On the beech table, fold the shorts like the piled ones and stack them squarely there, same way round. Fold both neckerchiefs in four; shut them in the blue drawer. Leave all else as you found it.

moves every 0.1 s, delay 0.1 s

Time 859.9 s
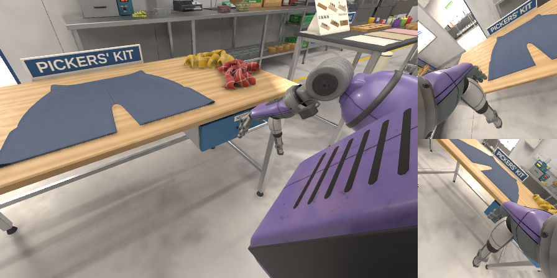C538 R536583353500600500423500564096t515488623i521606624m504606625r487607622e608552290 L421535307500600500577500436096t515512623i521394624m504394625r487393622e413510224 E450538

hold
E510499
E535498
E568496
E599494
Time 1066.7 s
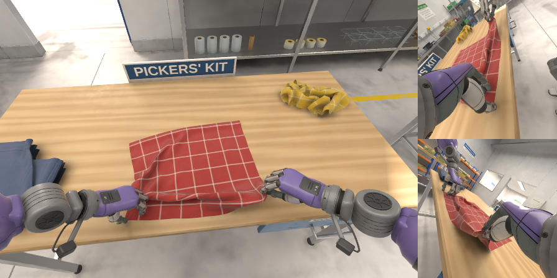C552 R542627303459587528429450549000t515544624i522556627m505544622r488547622e620564228 L449641292501600501417501445030t515481625i521436626m504435625r487437622e381553239 E495552

L501502500t500492499i500506500m500504500r500505500
Lt500491499i500506500m500505500r500505500
Lt500492500i500506500m500506500r500505500
Lt500494500i500506500m500505500r500505500
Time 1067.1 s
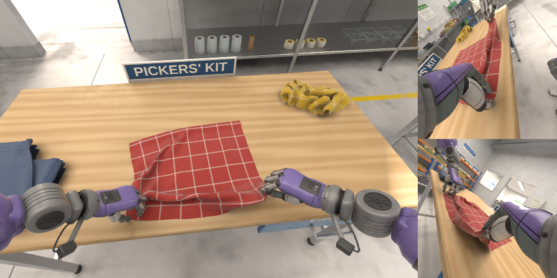C553 R542627303459587528429450549000t515544624i522556627m505544622r488547622e620564228 L449641292501600501417502445016t515473624i521443626m504440625r487443622e381553239 E495552

L499503499t500495500i500507500m500506500r500505500
Lt500493500i500507499m500506500r500505500
Lt500492500i500507498m500506500r500505500
Lt500492500m500506500r500505500
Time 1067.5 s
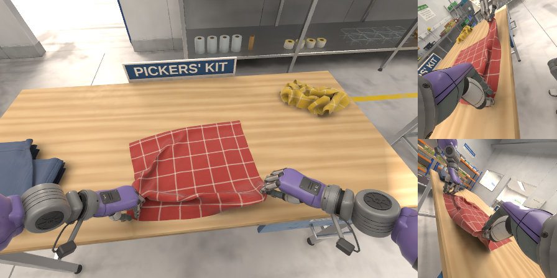C552 R542627303459587528429450549000t515544624i522556627m505544622r488547622e620564228 L449641292501600501417502445005t515469625i521450625m504448626r487449622e381553239 E495552

L501503500t500490499m500505500
L501502501t500489499
Lt500489499
Lt500490499
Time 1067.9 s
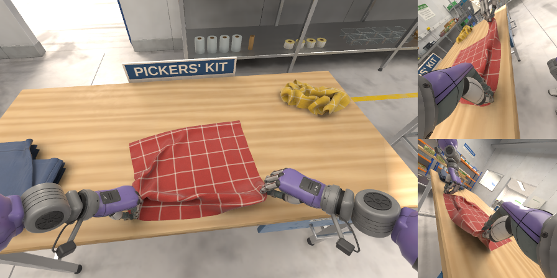C553 R542627303459587528429450549000t515544624i522556627m505544622r488547622e620564228 L449641292501600501417501445000t515463626i521452625m504453626r487453622e381552239 E495552

Lt501487496i499505498m501502498
L500503500t503473488i498514494m501506496
Lt505459479i497522489m501510494
Lt506456475i497525486m501511493
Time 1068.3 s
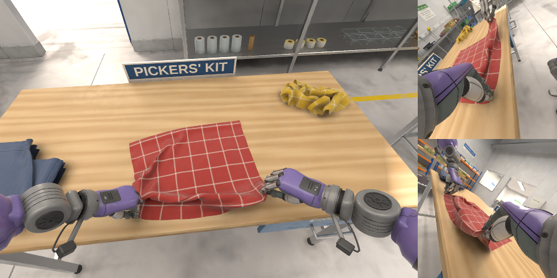C553 R542627303459587528429450549000t515544624i522556627m505544622r488547622e620564228 L449641292501600501417502445000t514458625i520451625m504454625r487453622e381553239 E495552

Lt507457476
Li497524487
L501502500t507460477
hold
L501503500
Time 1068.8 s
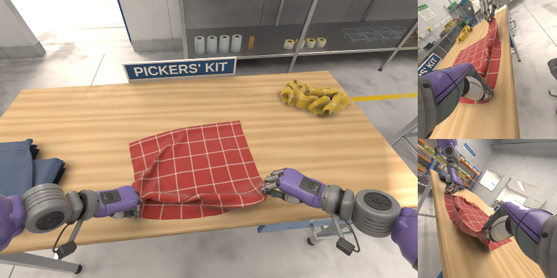C553 R542627303459587528429450549000t515544624i522556627m505544622r488547622e620564228 L449642292501600501417502445000t514455624i522451625m504454625r487453622e381553239 E495552

L501503501
hold
L501502501
hold
L502502501
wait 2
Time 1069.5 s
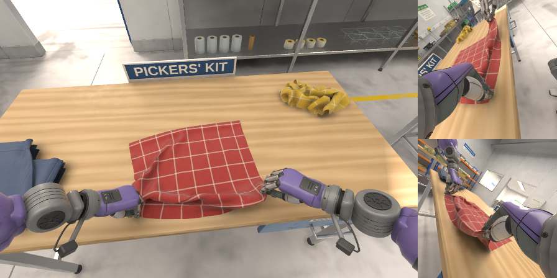C553 R542627303459587528429450549000t515544624i522556627m505544622r488547622e620564228 L449642293501600501417502445000t514455624i522451625m504454625r487453622e381553239 E495552

L501503500
hold
L501502500
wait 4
L501503500
hold
hold
L500501500t507462478i496524487r500499500
L500499500t505475487i498510495m500501497r500493501
L500496500t502504498i500492500m500487500r499483501
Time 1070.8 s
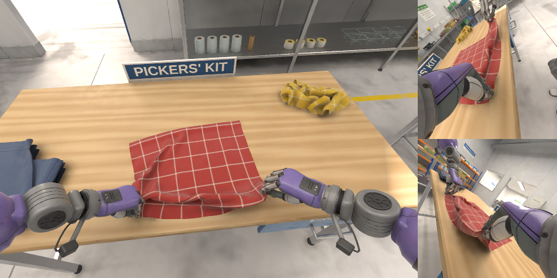C553 R542627303459587528429450549000t515544624i522556627m505544622r488547622e620564228 L450642293501600501417502445000t514454624i522451625m504454625r487453622e381553240 E495552

L500493500t501524501i501476501m499475501r499477500
L500493500t501527501i501480500m499474502r500479499
L501493500t500522501i499483499m500483500r501487499
L500494500t500510500
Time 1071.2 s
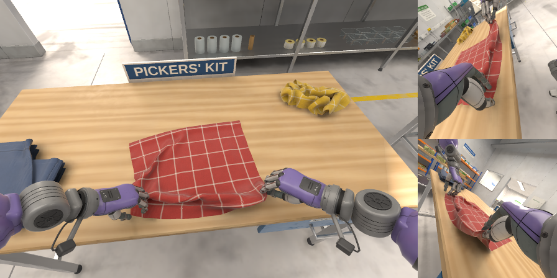C553 R542627303459586528429450549000t515544624i522556627m505544622r488547622e620564228 L450639293502600501417502445025t515472625i522431626m503431626r486430622e381552239 E495552

L500495500r501498500
L500496500i500499500
L500497500
hold
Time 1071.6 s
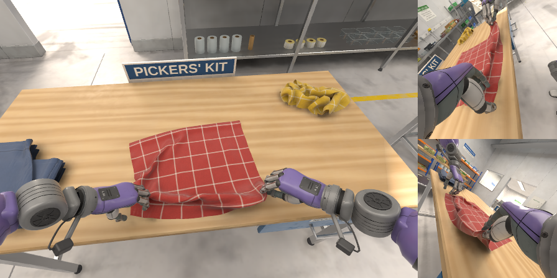C553 R542627303459587528429450549000t515544624i522556627m505544622r488547622e620564228 L450637293502600501417502445042t515482625i521425625m504424625r488425622e381551238 E495552

L500499500
hold
hold
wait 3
L501500501500502500500t500504500i500496501m500496501r500495500
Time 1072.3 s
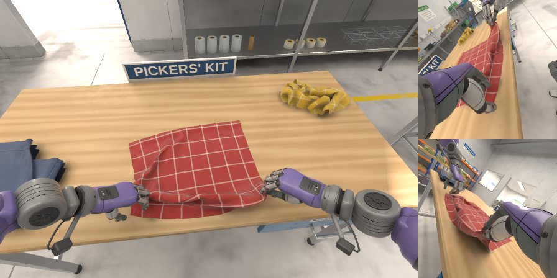C553 R542627303459587528429450549000t515544624i522556627m505544622r488547622e620564228 L450637293502600501417502445042t515482625i521424625m504424625r488425622e380551238 E495552

L502500501500505500500
L503500501500508500500i500497500m500497500
L504500501500510500500r500499500
L504500502500512501500
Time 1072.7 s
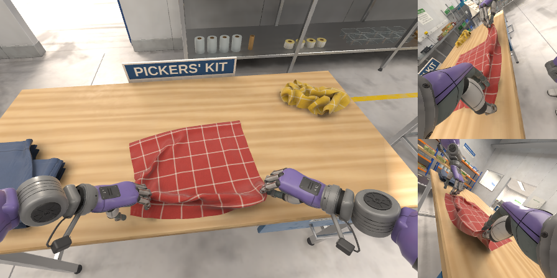C553 R542627303459587528429450549000t515544624i522556627m505544622r488547622e620564228 L450636293502600501413502451049t515485625i521421626m504421626r488420622e381551240 E495552

L504500502500513501500
L504501502500513500500
L504501502500513500500
L504501501499513500500
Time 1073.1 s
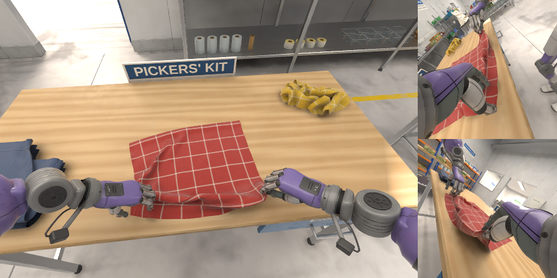C553 R542627303459587528429450549000t515544624i522556627m505544622r488547622e620564228 L452636294501600501407501465050t515485625i521421625m504421625r488420622e382551244 E495552

L504501501499513501500
L504501501500513501500
L503501501500512501500
L503504501500512500500
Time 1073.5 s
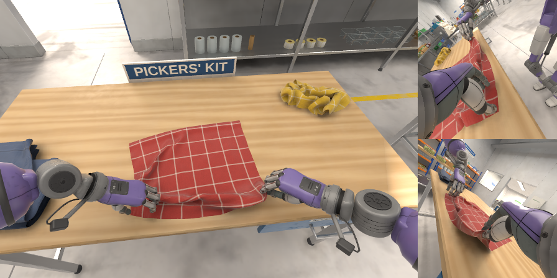C553 R542627303459587528429450549000t515544624i522556627m505544622r488547622e620564228 L454637294500600500401500485050t515485625i521421625m504421625r488420622e384553248 E495552

L503507501500511500500
L502509500500509500500
L501508500500506500500
L501505500500503500500
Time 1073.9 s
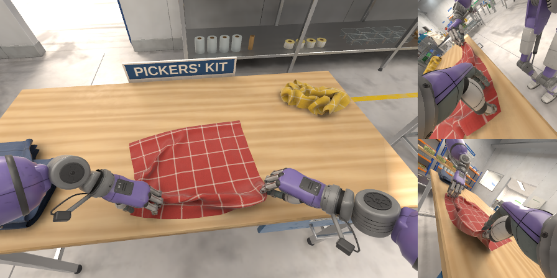C553 R542627303459587528429450549000t515544624i522556627m505544622r488547622e620564228 L455639295500600500400500500050t515485625i521421625m504421625r488420622e386556251 E495552

hold
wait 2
L500501500
L500503500
L500504500
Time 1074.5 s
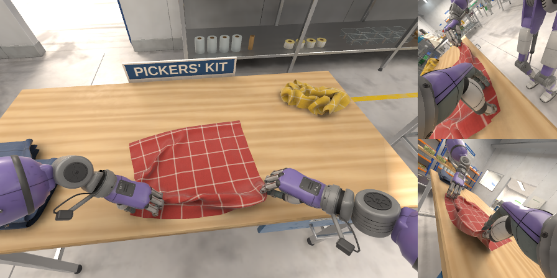C553 R542627303459587528429450549000t515544624i522556627m505544622r488547622e620564228 L455641295500600500400500504050t515485625i521421625m504421625r488420622e387557252 E495552

L500504500
L500504500
hold
hold
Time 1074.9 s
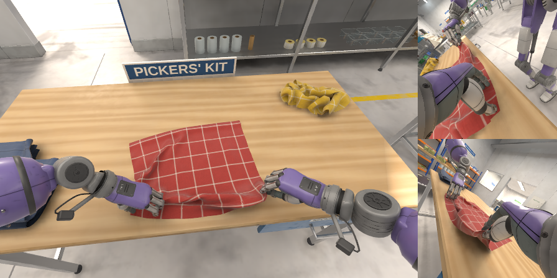C552 R542627303459587528429450549000t515544624i522556627m505544622r488547622e620564228 L455642295500600500400500504050t515486625i521421625m504421625r488420622e387557253 E495552

hold
L500503500
hold
hold
Lm500500501
Lt500500499
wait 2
Lt500495500i500505500m500505500r500505500
L500503499
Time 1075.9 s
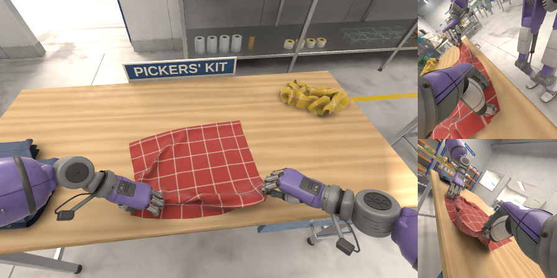C553 R542627303459587528429450549000t515544624i522556627m505544622r488547622e620564228 L455642295501600500400501504049t515486624i521421625m504421625r488420622e387557252 E495552

L501503499i500505500m500505500r500505500
L501503499t500496500i500505500m500505500r500505500
L501503499i500505500m500505500r500505500
L501504499t500496500i500505500m500505500r500505500
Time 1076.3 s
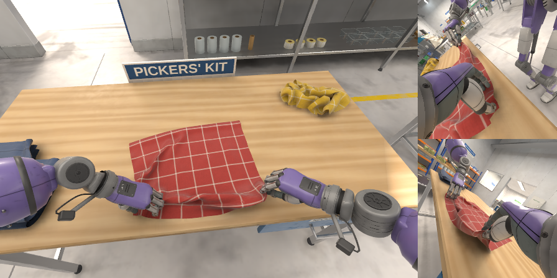C553 R542627303459587528429450549000t515544624i522556627m505544622r488547622e620564228 L456642295501600500400501504040t515482624i521426625m504427625r488426622e387557253 E495552

L501504500i500505500m500505500r500505500
L501503499t500496500i500505500m500505500r500505500
L501504499i500505500m500505500r500505500
L501504499t500496500i500505500m500505500r500505500
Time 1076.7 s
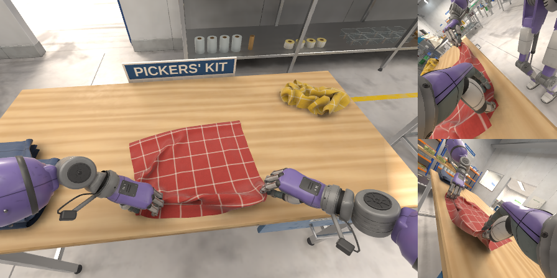C553 R542627303459587528429450549000t515544624i522556627m505544622r488547622e620564228 L457642295501600500400501504032t515479624i521431625m504433625r488433622e388558253 E495552

L501503499t500496500i500505500m500505500r500505500
L501504499t500496500i500505500m500505500r500505500
L501504500500501500500t500496500i500505500m500505500r500505500
L501503500t500495500i500505500m500505500r500505500
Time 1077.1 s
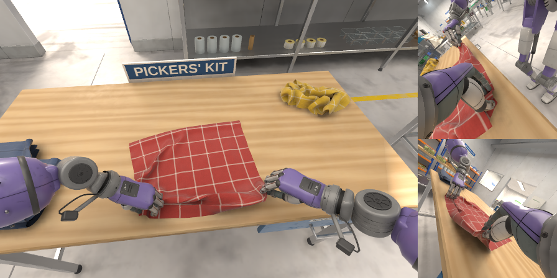C553 R542627303459587528429450549000t515544624i522556627m505544622r488547622e620564228 L458641295501600500400501504023t515475624i521437625m504438625r488439622e388558253 E495552

L501504499t500495500i500505500m500505500r500505500
L502504499t500494500i500505500m500505500r500505500
L502503499t500494500i500505500m500505500r500505500
Lt500493500i500505500m500505500r500506500
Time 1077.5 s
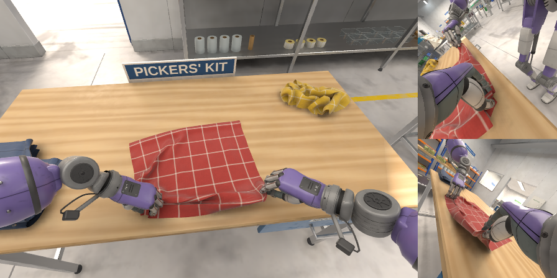C553 R542627303459587528429450549000t515544624i522556627m505544622r488547622e620564228 L458641295501600500400501505014t515473625i521443625m504444626r488445622e388558254 E495552

L501504499t500492500i500505500m500506500r500506500
Lt500491499i500506499m500506499
L500504499t500494499i500506499m500501499
L500503500t501486496i500505498m500504498
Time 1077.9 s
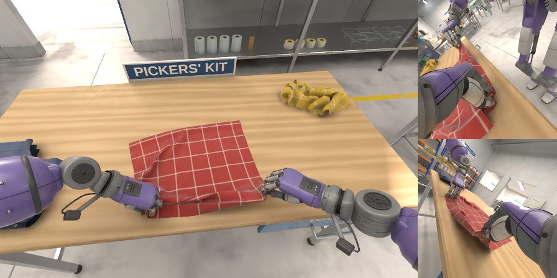C552 R542627303459586528429450549000t515545624i522556627m505544622r488547622e620564228 L459641295501600501400501505009t514471626i521448626m504448626r488452622e388558254 E495552

Lt503470490i499513495m501509496
Lt505459481i498519490m501513493
L499503499t506458478i497523488m501514492
hold
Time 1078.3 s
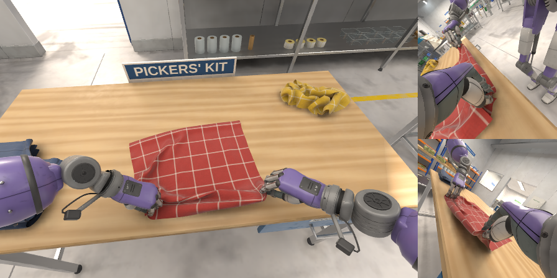C553 R542627303459586528429450549000t515545624i522556627m505544622r488547622e620564228 L459641295501600500400501505000t513463624i522449626m503449626r488453622e388558254 E495552

Lt508464480
hold
hold
Lm497514493
hold
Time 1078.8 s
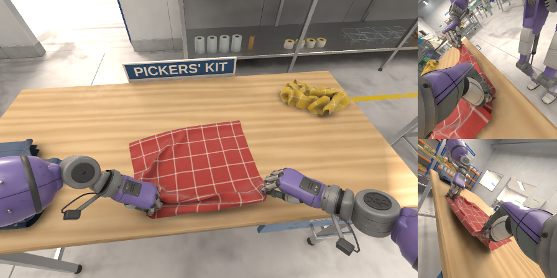C553 R542627303459586529429450549000t515545624i522556627m505544622r488547622e620564228 L459641295501600501400501505000t513460623i521450625m508449626r488453622e388558254 E495552

hold
hold
R500497502 L499501500500499500500
R499494503500499499500 L498497500500498500500
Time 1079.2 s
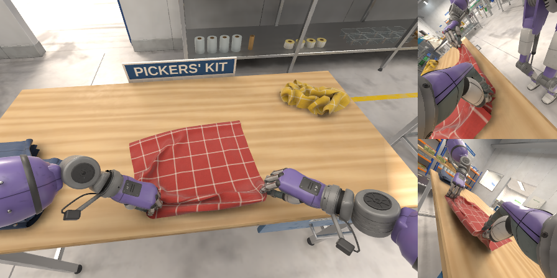C553 R542627303459587528429450549000t515545624i522556627m505544622r488547622e620564228 L459641295501600500400501505000t512460623i521450625m505449626r488453622e388558254 E495552

R499491505 L498493501499497499500t508464480i497523488
R499490505499500499500 L499489502500497498500m500515492
R499488506 L499485503500496498500
R499486507499500499500 L498483503500496498500
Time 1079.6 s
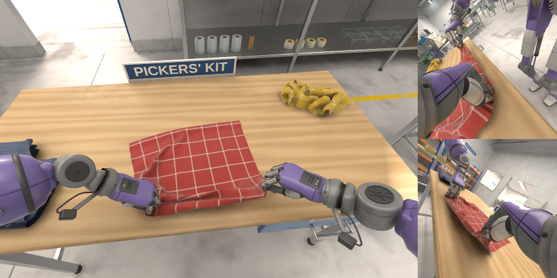C553 R541624305460587528428451549000t515545624i522556627m505544622r488547622e621560231 L459638295503600500400503501000t512460623i522450625m505449626r488453622e387557252 E495552

R499485508499500498500 L498482504500495497500i497523488
R498484510 L498481505500495497500
R497483511499500499500 L497478505500494497500t509465480
R498481512 L496476506500494497500
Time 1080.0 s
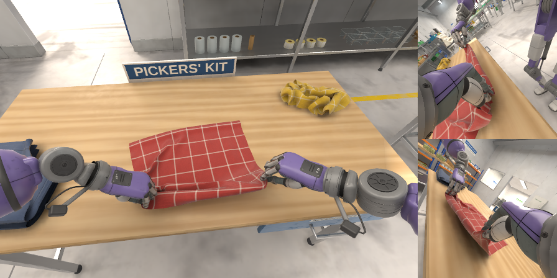C553 R541617309462588527427453550000t515545624i522556627m505544622r488547622e624553238 L458629297507600501400507494000t511459623i521450625m503449626r488453622e385553250 E495552

R498478514 L496475508500493497500
R498478515499500499500 L496475511500493496500
R498477517 L497473513501493496500
R498476518499500499500 L497474515501493496500
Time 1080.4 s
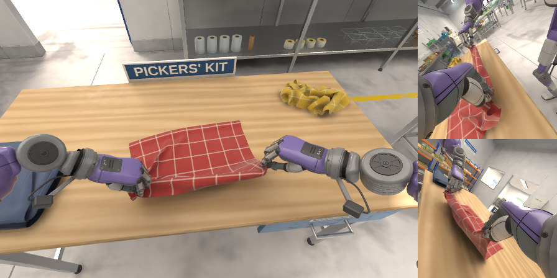C553 R540608315463589526427455551000t515545624i522556627m505544622r488547622e625545246 L457618301512599502402512484000t512459623i521450625m503449626r488453622e382549247 E495552

R498476518 L497474517501492496500e497488499
R498477518499500499500 L497475518501492497500
R498477519 L497474519501492497500
R498478519499500499500 L497475519501492496500
